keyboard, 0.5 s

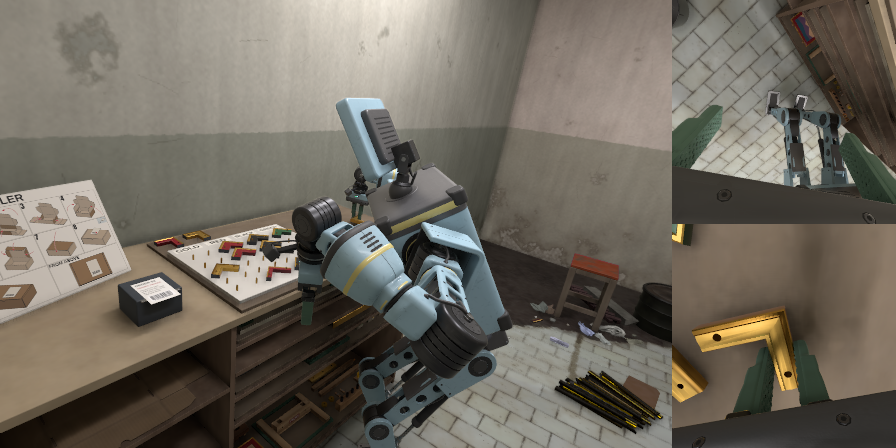R 159 580 1739, 0 100 0, -87 0 49, 20. L -11 443 747, -1 97 26, -1 -26 97, 110. Base. Camera 1486, 4 34 94, 99 -11 0

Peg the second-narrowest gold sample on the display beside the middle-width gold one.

R> a46 r53 s75 e7 x20
